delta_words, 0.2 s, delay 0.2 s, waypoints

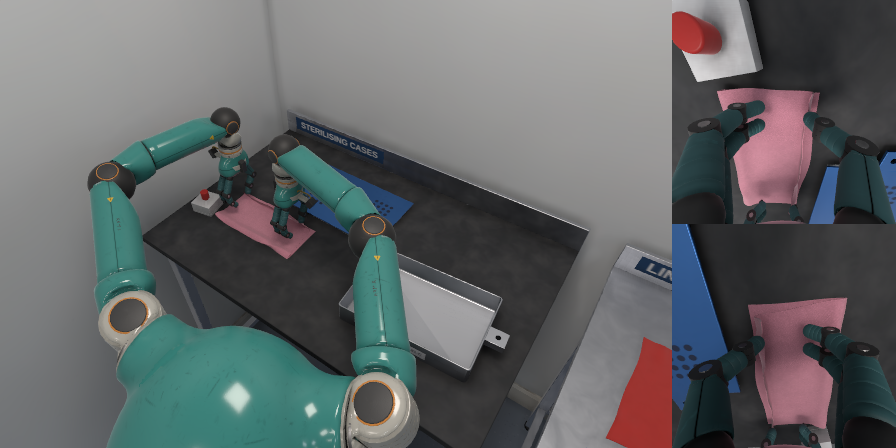R -135 857 847, 0 100 -2, -60 -2 -80, 42, tips 0 -31 146, 12 29 147, -12 29 146. L -292 858 970, -2 100 -2, 60 2 80, 42, tips 0 30 146, 12 -29 146, -12 -29 147. Base. Camera 895, -2 71 70, 100 3 0

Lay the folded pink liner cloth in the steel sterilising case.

R left 36 up 11 near 53 tipaway 0 close 1t500500500i500500500m500500500 L left 38 up 11 near 47 tipaway 0 open 1t500501500i500499500m500499500 B500500500
